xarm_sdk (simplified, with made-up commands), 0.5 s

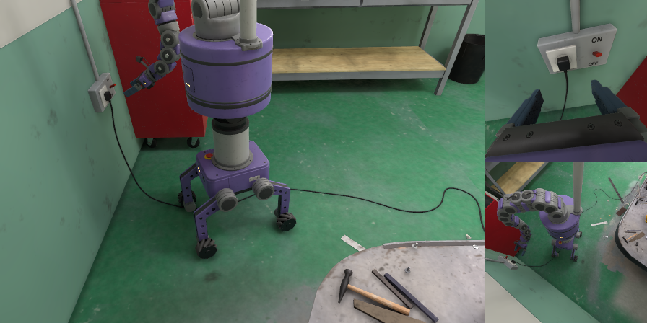R 363 -421 217, 79 -34 -51, -39 -92 1, 94. Base. Camera 387 1138 906, -28 -73 -62, -93 37 -2
arm.set_servo_cartesian([363.1, -420.6, 217.1, 179.0, -59.1, -21.8])
arm.set_gripper_position(847)
base.move(0.0, 0.0, 0.0)

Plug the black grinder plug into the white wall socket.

arm.set_servo_cartesian([349.6, -415.2, 220.9, 179.2, -59.3, -21.8])
base.move(0.0, 0.1, 0.0)
